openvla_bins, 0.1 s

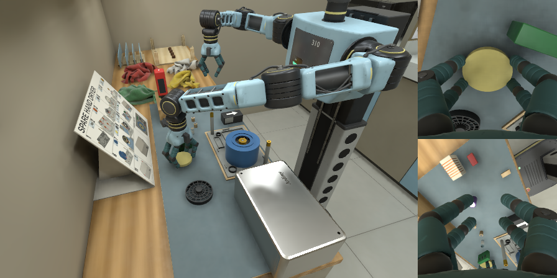R 13 -308 1037, 4 79 62, 97 13 -22, 34, tips 19 -25 130, 19 25 131, -19 25 131, -19 -25 131. L -96 65 806, 3 79 62, 70 -46 55, 55, tips 19 36 131, 19 -36 131, -19 -36 131, -19 36 131. Base. Camera 1440, -3 -79 -62

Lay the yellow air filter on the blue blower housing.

128 128 128 128 128 128 78 128 128 128 128 128 128 128 128 128 128 128 128 129 126 126 128 128 128 91 128 127 128 128 129 128 128 129 128 128 127 128 128 128 128
